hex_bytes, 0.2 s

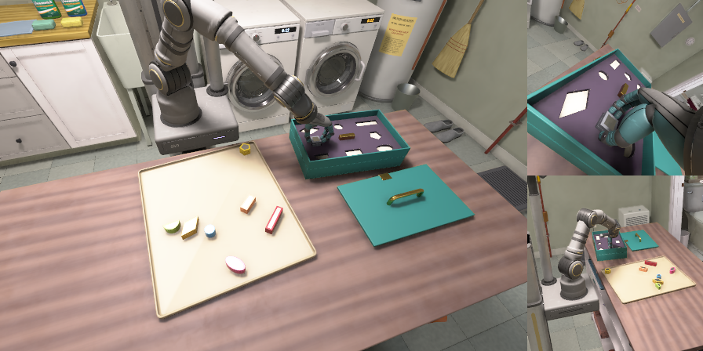R 173 544 615, 1 100 4, 99 -2 16, 33, tips 13 16 105, 20 62 106, 5 61 105. Base. Camera 1478, 1 76 65, 100 -2 0

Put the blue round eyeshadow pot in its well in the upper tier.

8027FC7A180080080094D80080080080A8027F3800800800800800800
